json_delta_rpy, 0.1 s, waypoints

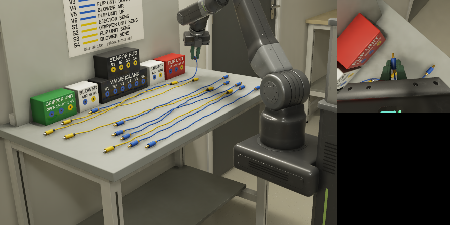R 704 -249 103, 32 -20 -92, -57 -82 -2, 12. Base. Camera -733 1213 589, 70 -63 -35, -68 -73 -4

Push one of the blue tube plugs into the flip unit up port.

{"arm": {"position": {"x": -20.2, "y": 39.9, "z": -5.9}, "rotation": {"roll": -0.2, "pitch": 0.5, "yaw": 16.8}, "grip": 0.00}, "base": {"forward": 0.8, "left": 0.0, "turn_left": 0.0}}
